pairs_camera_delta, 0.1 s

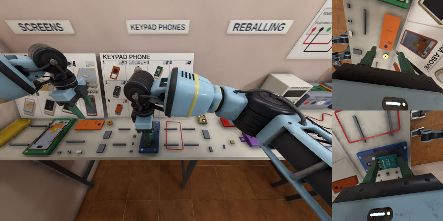R -67 87 442, 1 72 69, 1 69 -72, 55. L -338 -1 465, 1 72 70, -1 -70 72, 61. Base. Head 0 44. Camera 1274, 0 -72 -70

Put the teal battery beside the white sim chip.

R: position x=+0 y=+7 z=+7 rotation rx=+0.1 ry=+0.0 rz=+0.2 grip=-6 | L: position x=+0 y=+0 z=+0 | base forward=+0 left=+0 turn_left=+0.0 | head pan=-0.1 tilt=+0.0
